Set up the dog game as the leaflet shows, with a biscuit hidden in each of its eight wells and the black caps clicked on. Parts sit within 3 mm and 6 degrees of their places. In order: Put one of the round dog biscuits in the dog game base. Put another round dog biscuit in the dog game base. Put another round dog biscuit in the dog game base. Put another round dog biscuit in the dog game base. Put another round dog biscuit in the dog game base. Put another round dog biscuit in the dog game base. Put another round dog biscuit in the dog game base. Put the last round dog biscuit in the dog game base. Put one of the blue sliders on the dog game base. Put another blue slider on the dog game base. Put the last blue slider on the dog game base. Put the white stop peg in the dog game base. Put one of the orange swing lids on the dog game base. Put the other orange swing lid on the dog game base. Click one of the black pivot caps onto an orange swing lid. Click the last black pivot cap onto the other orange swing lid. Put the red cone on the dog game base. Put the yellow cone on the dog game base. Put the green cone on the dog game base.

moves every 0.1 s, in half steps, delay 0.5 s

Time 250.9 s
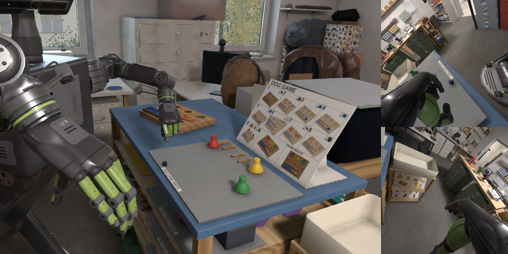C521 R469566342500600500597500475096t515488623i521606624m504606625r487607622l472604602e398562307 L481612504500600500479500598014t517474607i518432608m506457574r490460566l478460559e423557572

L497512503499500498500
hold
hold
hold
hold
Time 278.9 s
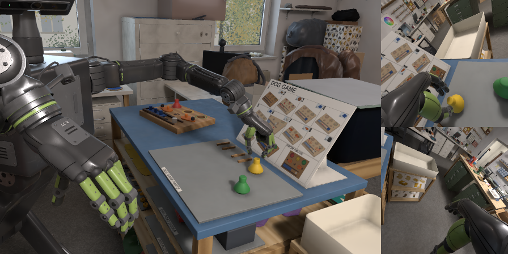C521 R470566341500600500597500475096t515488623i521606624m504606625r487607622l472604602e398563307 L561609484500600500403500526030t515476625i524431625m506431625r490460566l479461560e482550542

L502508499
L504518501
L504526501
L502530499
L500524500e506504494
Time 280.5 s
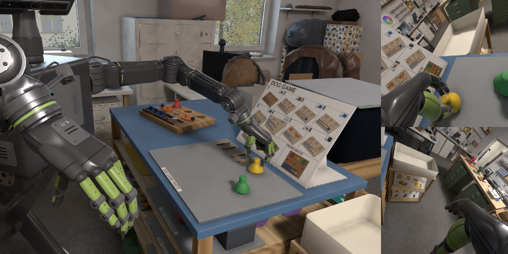C521 R470566341500600500597500475096t515488623i521606624m504606625r487607622l472604602e398562307 L562617484500600500403500526021t515471625i524435625m507434625r490460566l479461560e483553541

Lt501489497i499503499m499505498r500500497l500499498
Lt501488497l501500497
Lt501491498i499503499m500504499r500500497l501500497
Lr500500497l500500497
Lr500500497
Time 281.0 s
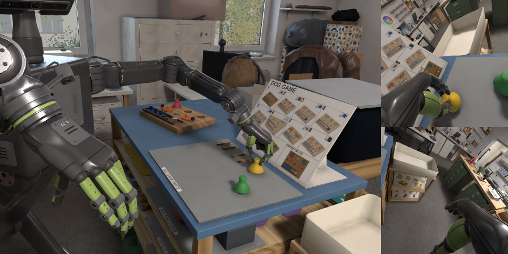C521 R470566341500600500597500475096t515488623i521606624m504606625r487607622l472604602e398563307 L562617484500600500403500526016t515469625i524439626m507437625r490460566l479461560e483553541

Lr500500497l500500498
Lr500500497l500499498
hold
L498488501
L498470501498500501500r500499499l500499499
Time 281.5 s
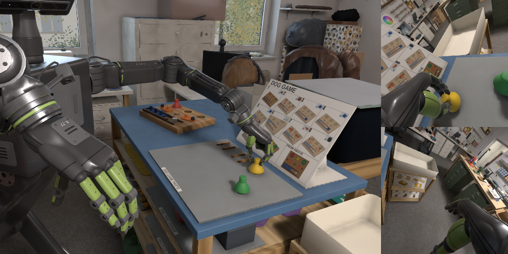C521 R470566341500600500597500475096t515488623i521606624m504606625r487607622l472604602e398563307 L562617484500600500403500526015t515467625i524438626m506437626r490460561l479461555e483553541

L492450515
L482434537500496500500
L471442561500490500500r499499499
L463468581500488500500
L459488595500486500500t500490497i499505498m500505498r500499499l500500499
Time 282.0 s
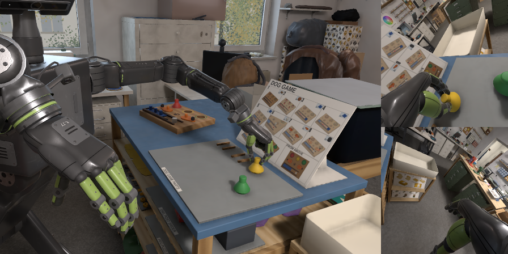C521 R470566341500600500597500475096t515488623i521606624m504606625r487607622l472604602e398563307 L562614484500600500403500526015t515467625i524438626m507437626r490460558l478460553e482552541

L457496597500484500500r500499499
L457498597501484502500l500499499
L457500597501486502500t501490497r500499499
L459498595500486500500i499504499
L459496595500486500500
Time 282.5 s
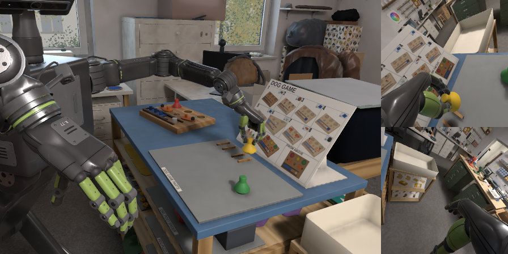C521 R470566341500600500597500475096t515488623i521606624m504606625r487607622l472604602e398562307 L554604502500600500401501517015t515467625i524438625m507437626r490458557l478459552e470550554

L457498597500486500500
L457498595500484500500
L457496595500484500500
L457498595501486502500
Re500502500 L457498595501486502500e441514512
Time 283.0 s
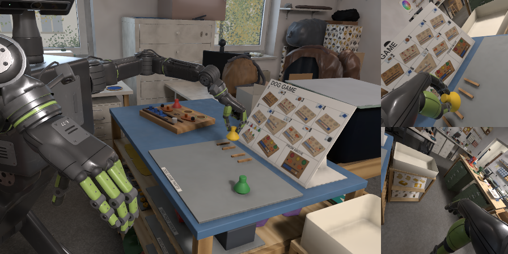C521 R470566342500600500597500475096t515488623i521606624m504606625r487607622l472604602e398563307 L543603529500600500400500503014t515467625i524438625m507437626r490457556l478458551e451552565

L459498595500484500500t501489497i499505499m499506498
L459498595500484500500
L457498595502486499500
L457496595502486499500
L459496597500484500500
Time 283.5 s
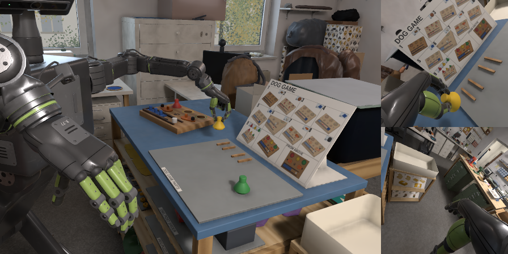C521 R470566342500600500597500475096t515488623i521606624m504606625r487607622l472604602e398563307 L531604555500600500401500489014t515467625i524438625m507437626r490457556l478458551e433554571

L459498597500484500500e470512499
L459498595500484500500
L458498593500486500500
L459498595503486501500
L459496595502484499500
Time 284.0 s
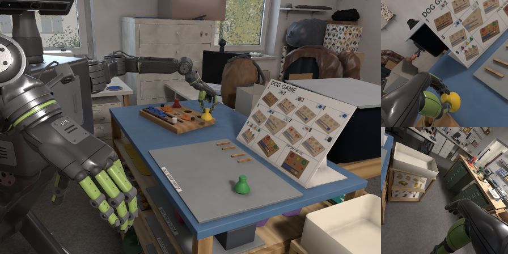C521 R469566342500600500597500475096t515488623i521606624m504606625r487607622l472604602e398563307 L519604582500600499403500474014t515467625i524438626m506437626r490457556l478458551e420556572

L459496595502484499500
L459502590502486499500
L463508583500488500500
L474516563500490500500e517506501
L488524529e511508501
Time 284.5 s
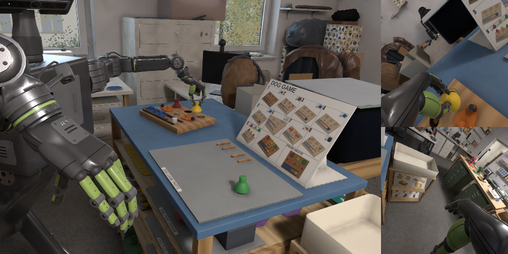C521 R469566342500600500597500475096t515488623i521606624m504606625r487607622l472604602e398562307 L507604609500600499408500460014t515467625i524438626m506437626r490457556l478458551e416557571

L497520505503498501500e502506499
Le500502500
L499500498
hold
hold
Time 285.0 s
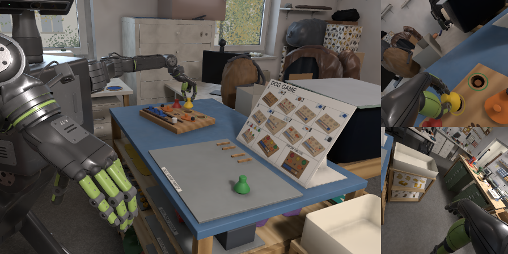C521 R469566342500600500597500475096t515488623i521606624m504606625r487607622l472604602e398563307 L499608628500600499412500452014t515467625i524438626m506437626r490457556l478458551e418558571

hold
hold
L503496495t500490497i499506498
hold
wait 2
L499508498
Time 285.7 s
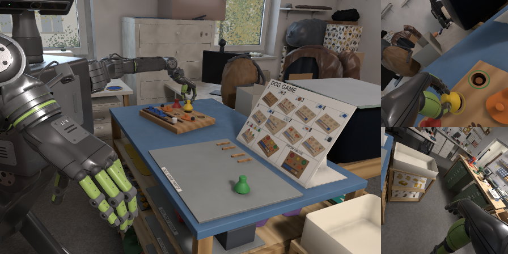C521 R469566342500600500597500475096t515488623i521606624m504606625r487607622l472604602e398563307 L499609628500600500413500451014t515467625i524438626m506437626r490457556l478458551e418559571

L499516498499498498500
L499512498499488498500
L499506498500476500500
L501504497500472500500
L499504498500472500500
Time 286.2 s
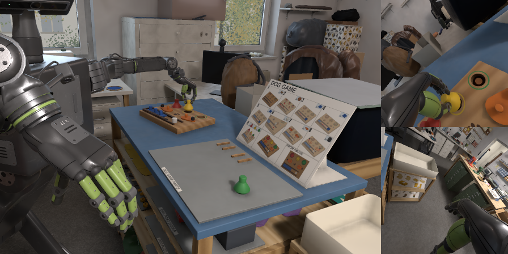C521 R469566342500600500597500475096t515488623i521606624m504606625r487607622l472604602e398563307 L499609628500600500413500451014t514467625i524439625m506437626r490457556l478458551e419559571

L499504498500478500500
L501504497500484500500
hold
L499500498
hold
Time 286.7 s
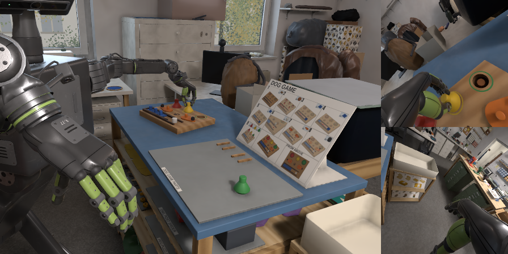C521 R469566342500600500597500475096t515488623i521606624m504606625r487607622l472604602e398563307 L499613628501600499422500437014t514467625i524439625m506437626r490457556l478458551e418557572

hold
Lt500494498i500502499m500503499
Lt500499500i500500501m500501500
Lt500502500i500498500m500498500
Lt500504500i500496500m500495500
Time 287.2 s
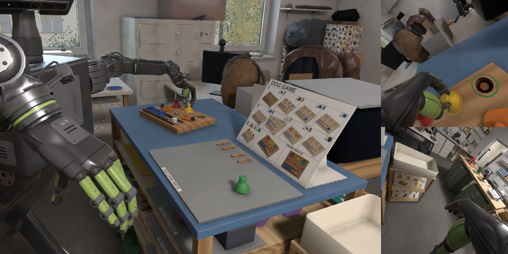C521 R469566342500600500597500475096t515488623i521606624m504606625r487607622l472604602e398563307 L500614628501600500429500430014t514468625i524439625m506437625r490457556l478458551e418557572

Lt500508500i500492500m500492500r500501502l500501501
Li500493500m500495500r500502504l501503503
Lt501503500i500497500m500498500r500501503l500501503
Lr500501507l501501506
L501486496t501500500i499500500
L500468494i500499500r500501505l501501504
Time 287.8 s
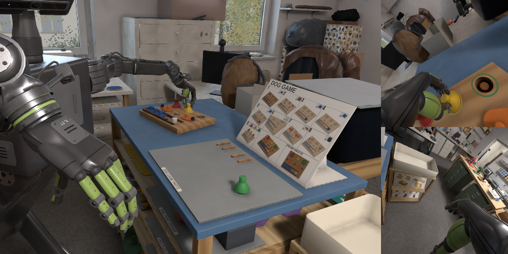C521 R469566342500600500597500475096t515488623i521606624m504606625r487607622l472604602e398563307 L499614628500600499429500430021t514471625i524436625m506434625r490457556l478458551e418557572

L506460471500506500500
L516466432501516502500
L523478405501522502500e479506498
L524490396500522500500
L527498393500524500500
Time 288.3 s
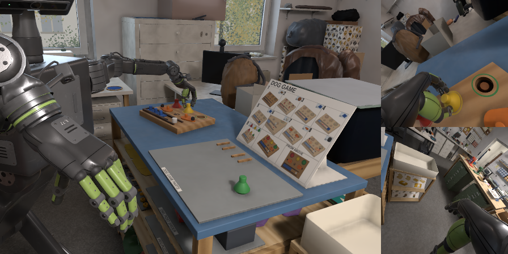C521 R469566342500600500597500475096t515488623i521606624m504606625r487607622l472604602e398563307 L500613628501600499429500430030t515476625i524431626m506430625r490459564l479460558e418557572

L525500394500524500500
L527498393498524501500
L527498393498524501500
L527498393498526501500e515502502
L525498394500526500500e517506501
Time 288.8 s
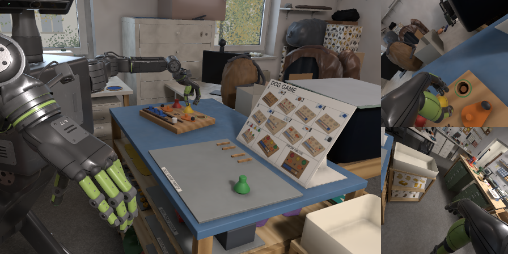C521 R469566342500600500597500475096t515488623i521606624m504606625r487607622l472604602e398562307 L505607607500600500418500442031t515476625i524430626m506430625r490460566l479461559e412557571

L526498395500524500500
L526498395498524501500
L526500395498524501500
L525498394500524500500
L525498394500524500500
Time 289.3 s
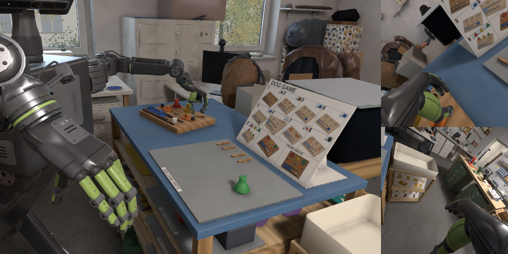C521 R469566342500600500597500475096t515488623i521606624m504606625r487607622l472604602e398563307 L512607577500600500407500463031t515476625i524430626m506430625r490460566l479461559e414556571

L526498395498524501500
L526498395498524501500
L526498395499524498500
L526498395499524498500
L524498396500524500500
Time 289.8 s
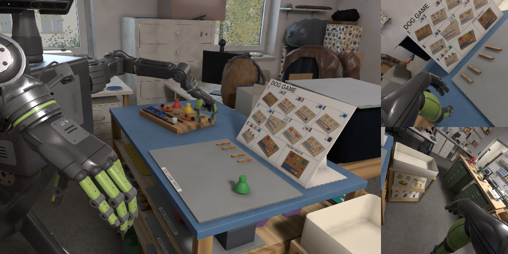C521 R470566342500600500597500475096t515488623i521606624m504606625r487607622l472604602e398562307 L520607548500600500401500485031t515476625i524430626m506430625r490460566l479461559e426554571

L524498396500524500500
L526498395500524500500
Re500498500 L526498395498524501500e578490463
L524498396497524499500e575488458
L524496396499524498500e575490451
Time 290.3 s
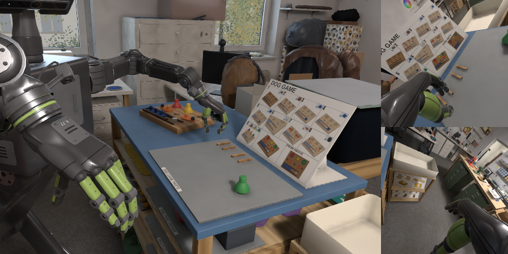C521 R470566342500600500597500475096t515488623i521606624m504606625r487607622l472604602e398562307 L527607520500600500400500508031t515476625i524430626m506430625r490460566l479461559e445552568

L522498397500524500500e573492446
L524498396500524500500
L524498396499524498500
L523498399497522499500
L521498407497522499500
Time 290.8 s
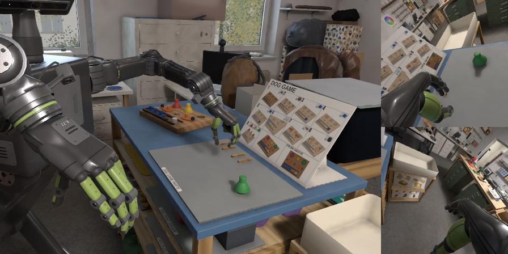C521 R470566341500600500597500475096t515488623i521606624m504606625r487607622l472604602e398562307 L535607491500600500405500531031t515476625i524430626m506430625r490460566l479461559e467550556

L516504426499518498500
L509512455499510498500e524498463
L504510480e510498484
L501504497500502500500
L499500503
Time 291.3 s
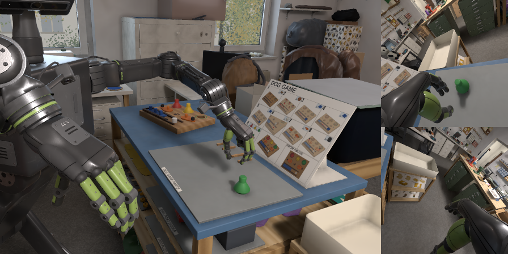C521 R470566341500600500597500475096t515488623i521606624m504606625r487607622l472604602e398562307 L542607462499600500414500552031t515476625i524430626m506430625r490460566l479461559e484550539

hold
hold
hold
hold
L495498504
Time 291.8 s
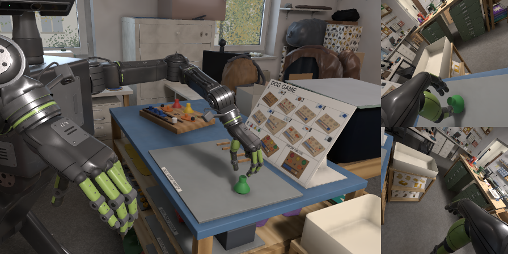C521 R470566341500600500597500475096t515488623i521606624m504606625r487607622l472604602e398563307 L545609453500600500418500558031t515476625i524430626m506430625r490460566l479461559e488550533

L495498506
hold
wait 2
L500508500
L501520497
L503528497
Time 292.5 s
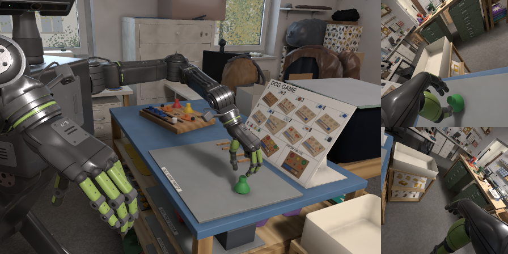C521 R470566341500600500597500475096t515488623i521606624m504606625r487607622l472604602e398563307 L544609454500600500419500558031t515476625i524430626m506430625r490460566l479461559e487550534

L504528499
L501524502
L499516503
hold
L498500501
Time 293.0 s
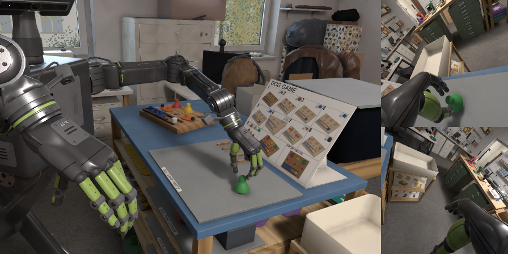C521 R470566341500600500597500475096t515488623i521606624m504606625r487607622l472604602e398563307 L545612453499600500419500558031t515476625i524430626m506430625r490460566l479461559e488551533

hold
Lt500493500i500506500m501505500
hold
Lt500493500i500506500m500505500
Lt500494500i500506500m500506500
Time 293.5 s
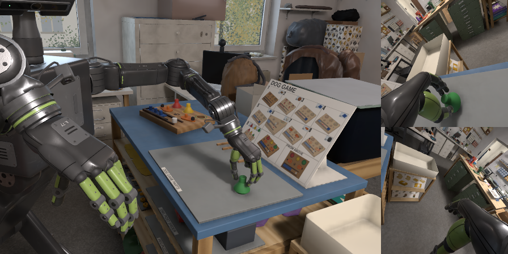C521 R470566341500600500597500475096t515488623i521606624m504606625r487607622l472604602e398563307 L545617453500600500419500558031t515476625i524430626m506430625r490460566l479461559e488554532

Lt500494500i500506500m500506500
Lt500499499m500501499
Lt500493498i499502499m500502498
Lt501488496i499503498m499504498r500500497l500500498
Lt501490497i499502499m500504499
Li499503499r500500497l501500497
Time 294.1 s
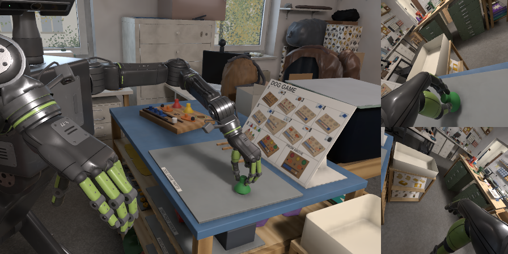C521 R470566341500600500597500475096t515488623i521606624m504606625r487607622l472604602e398563307 L545617453500600500419500558016t515469626i524438626m507437626r490460566l479461559e488554532

Lt501492498i499504499r500500497
Lr500500497l501499498
Lr500500497l500500498
hold
Lm499505498r500499498l500500498
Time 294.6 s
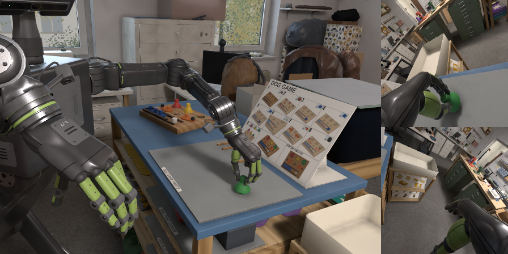C521 R470566341500600500597500475096t515488623i521606624m504606625r487607622l472604602e398563307 L545617453500600500419500558015t515467624i524438626m507436626r490460563l479461557e488554532

L499488503t501491498r500499498
L499470503l500499498
L496454520499496498500t501491497i499505498r499499498
L489450552499490498500l500499499
L483460579500486500500l500499499e458478559
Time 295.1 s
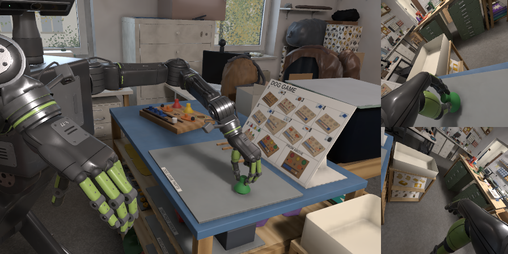C521 R470566341500600500597500475096t515488623i521606624m504606625r487607622l472604602e398563307 L545617453500600500419500558015t515468625i524438626m506437626r491460559l479461554e488554532

L480478596500484500500t501490498m500505498r500499499
L480492603500482500500t501492498i500504499m500504498
L480500605501482502500r500499500
L482500602501482502500
L482498602500482500500l500500501
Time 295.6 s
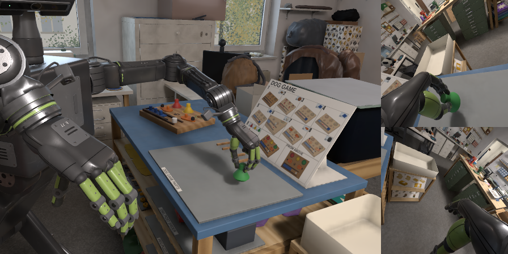C521 R470566341500600500597500475096t515488623i521606624m504606625r487607622l472604602e398563307 L543607463500600500415501552015t515467624i523438625m506437625r490458557l478459552e483549541

L479498601500484500500
L480498603500482500500
L480498603500482500500
L480498603501482502500
L479498601501482502500
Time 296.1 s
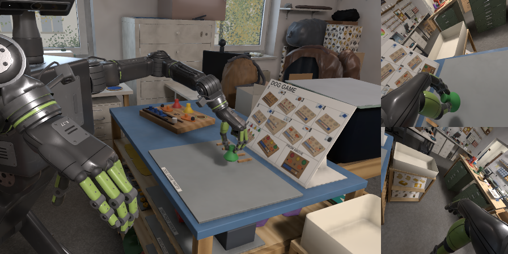C521 R470566341500600500597500475096t515488623i521606624m504606625r487607622l472604602e398563307 L538607491500600500407501537015t515467624i524438625m506437625r490458557l478459552e465551557

L479498601500482500500
L480498603502482499500
L480498603502482499500
L481496600500482500500
Re498500501 L481496600500484500500e454508508
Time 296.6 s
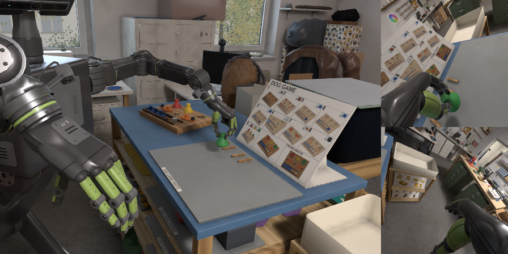C521 R470566341500600500597500475096t515488623i521606624m504606625r487607622l472604602e398563307 L533607519500600499402500521015t515467624i524438625m506437625r490457557l478459552e446553567

L479498601500484500500e458508507
L481498600500482500500e463508503
L480500603503482501500
L481496600502482499500
L481498600500482500500
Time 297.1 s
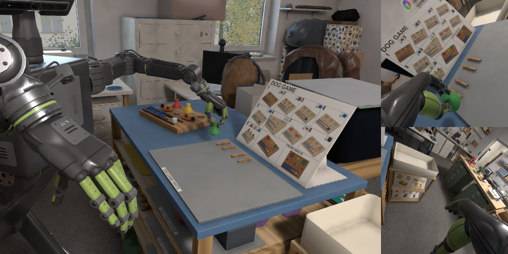C521 R470566342500600500597500475096t515488623i521606624m504606625r487607622l472604602e398563307 L527607548500600500400500504015t515467624i524438625m506437625r490457557l478459552e431554571

L481498600500482500500
L480498603502482499500
L481496600502482499500t500491498i499505499m500505499l501500500
L482496596500482500500t500490497m500506498l501500499e508508500
L484498589500484500500i499506498
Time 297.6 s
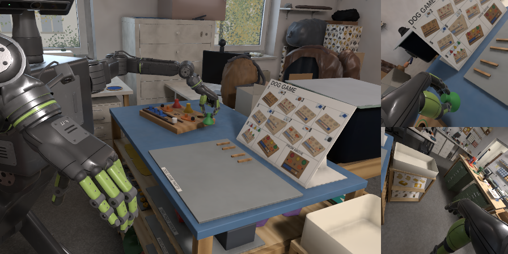C521 R470566342500600500597500475096t515488623i521606624m504606625r487607622l472604602e398563307 L522607576500600499401500487015t515467624i524438625m506437625r490457557l478459552e423555572

L487504571502486499500r500499499
L492512542
L497510516502496499500
L499504503
L497498499
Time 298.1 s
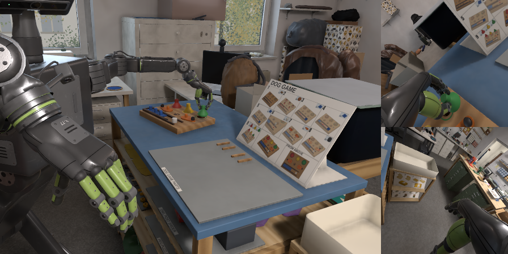C521 R470566342500600500597500475096t515488623i521606624m504606625r487607622l472604602e398563307 L517607603500600499404500471014t515467624i524439625m506437626r490457557l479459551e423556572

hold
hold
hold
hold
L503498495
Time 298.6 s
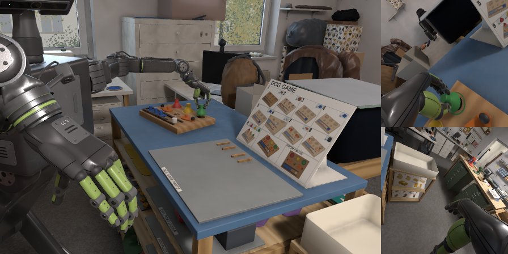C521 R470566342500600500597500475096t515488623i521606624m504606625r487607622l472604602e398563307 L516609609500600500406500467014t514467624i524439625m506437625r490457556l479459551e424556572

Lt502489497l500499500
L501496496
hold
Lt501491498i499504499m500505498
L499498498t501492498m500504498
L499502498r500501501l500501501
L500506500i499504499
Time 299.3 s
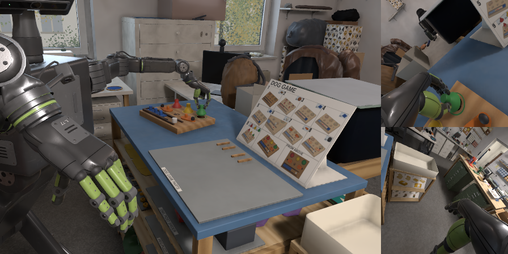C521 R470566342500600500597500475096t515488623i521606624m504606625r487607622l472604602e398563307 L516609609500600500406500467014t515467624i524439625m506437625r490457556l478458551e424556572

L500510500
L499510498
L499506498500490500500
L499504498500478500500
L499502498500472500500
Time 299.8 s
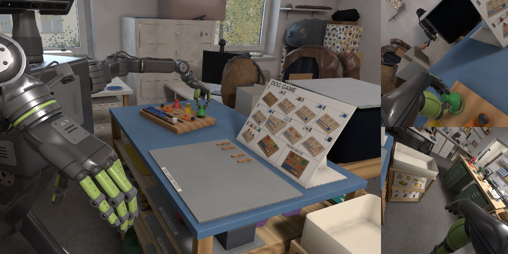C521 R470566342500600500597500475096t515488623i521606624m504606625r487607622l472604602e398563307 L516610609500600500406500467015t515468625i524439625m506437625r490457557l478459552e425556571

L497504499500472500500
L499506498500476500500
L499506498500484500500
L499502498500492500500
hold
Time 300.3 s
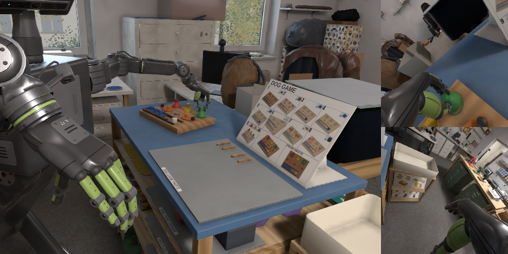C521 R469566342500600500597500475096t515488623i521606624m504606625r487607622l472604602e398563307 L516613609500600500411500454015t515468625i524439625m506437625r490458557l478459552e424555572

hold
Lt501493498m500503499
Lt500497500i500501500m500501500
Lt500501500i500499500m500499500
Lt500503500i500497500m500497500
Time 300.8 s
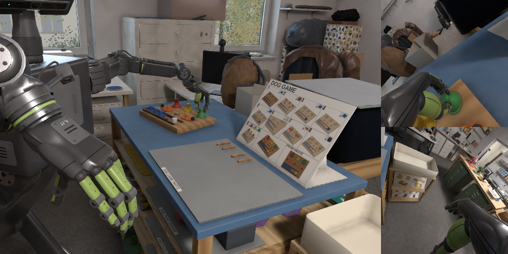C521 R469566342500600500597500475096t515488623i521606624m504606625r487607622l472604602e398563307 L516614609501600500418500443015t515468625i524439625m506437625r490458557l478459552e425554572

Lt500505500i500495500m500495500
Lt500508499i500493500m500494500r500500502l501502502
Lt500505500i500495500m500497500r500503504l501502503
Li500498500r500502506l501502503
Ll500500505
L499480498t500499500r500500504l500500504
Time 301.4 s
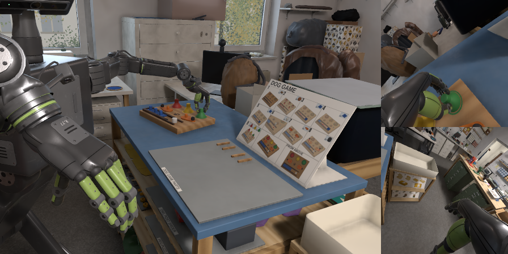C521 R470566342500600500597500475096t515488623i521606624m504606625r487607622l472604602e398563307 L516614609500600500418500443021t515471625i524435626m506434625r490458557l478459552e425554572

L499460496t500503500i500496500m500496500
L496434493t500515500i500484500m500484500r500500502l500500502
L489414485t500527500i500473500m500474501
L473414467t501529499i499471499m500469500e471508501
L456428447t500522498
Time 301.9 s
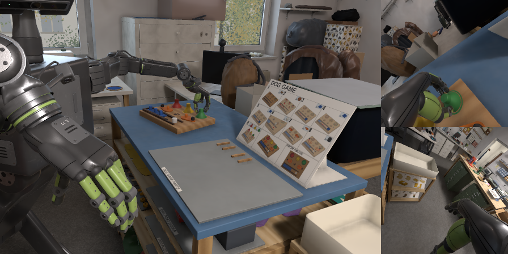C521 R470566342500600500597500475096t515488623i521606624m504606625r487607622l472604602e398563307 L516613609500600500418500443030t515476625i524431626m506431625r490460564l478461558e424554572

L444446434m500489499l501500500
L437460427i500496499
L439468427
L445472433t500501500e453506492
Re497496499 L460480447e470508491
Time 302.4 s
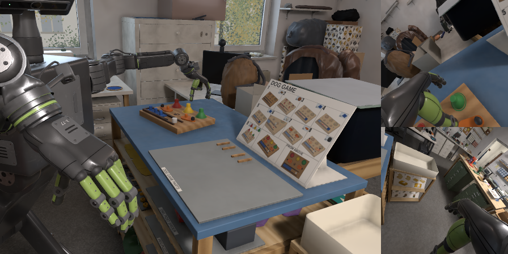C521 R470566342500600500597500475096t515488623i521606624m504606625r487607622l472604602e399563307 L511593603501600500418501443095t515508624i523398625m506397626r490460566l478461560e417555572

L475486466
L488494483
hold
hold
L501498497501500502500
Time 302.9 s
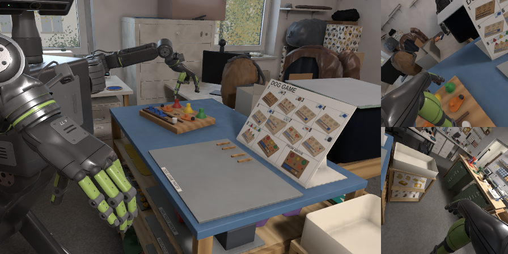C521 R469566342500600500597500475096t515488623i521606624m504606625r487607622l472604602e399563307 L496585585501600500418501443096t515512623i523394624m506394625r490460566l479461560e402557570

hold
hold
hold
L500498500
hold
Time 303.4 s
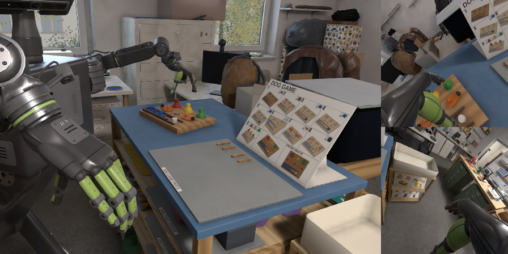C521 R469566342500600500597500475096t515488623i521606624m504606625r487607622l472604602e398562307 L494584583500600500418500443096t515512623i523394624m506394625r490460566l479461560e401557569

hold
hold
hold
hold
hold
